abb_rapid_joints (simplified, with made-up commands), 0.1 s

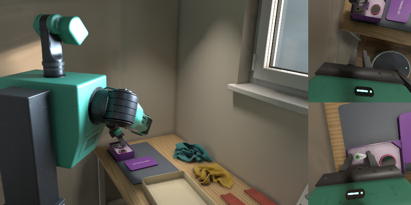R joints 61 -5 -79 49 -144 84 101, 711 33 61, 29 -28 -92, -70 -72 0, 46. L joints 34 41 -53 132 -146 96 23, 476 159 187, 41 -8 -91, -63 -74 -22, 18. Torso joints 734. Base. Camera -774 -633 812, 92 28 -28, 30 -95 2
T_ROB_R: MoveAbsJ [60.8,-5.3,-79.2,48.8,-144.3,84.3,101.4], v10, fine, tool0;
T_ROB_R: g_MoveTo 46.1;
T_ROB_L: MoveAbsJ [34.0,41.2,-53.3,131.8,-146.2,96.0,23.1], v10, fine, tool0;
T_ROB_L: g_MoveTo 18.0;
Set_torso [734.4];
Set_base [0.0,0.0,0.0];

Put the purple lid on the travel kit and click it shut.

T_ROB_R: MoveAbsJ [61.4,-4.1,-78.7,51.6,-143.9,86.2,102.2], v150, fine, tool0;
